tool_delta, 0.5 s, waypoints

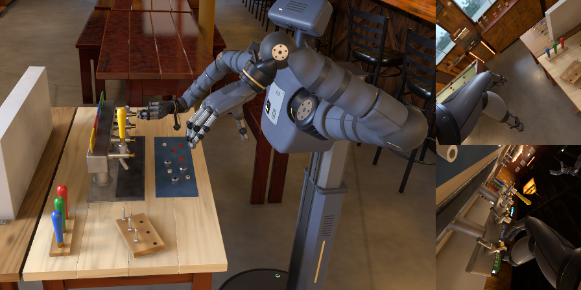R -283 819 1806, -99 -3 -16, 17 -17 -97, 32, tips 15 23 124, 24 70 126, 7 70 125, -10 40 66, -21 39 59. L 29 441 869, 0 100 0, 98 0 20, 96, tips 15 12 123, 21 -106 124, 4 -106 125, -13 -107 122, -28 -104 102. Base. Camera 969, 3 47 88, 100 -6 0

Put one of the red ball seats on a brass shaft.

R500500485500501499501t500500500i500500500m500500500r500500500l500500500 L500500500
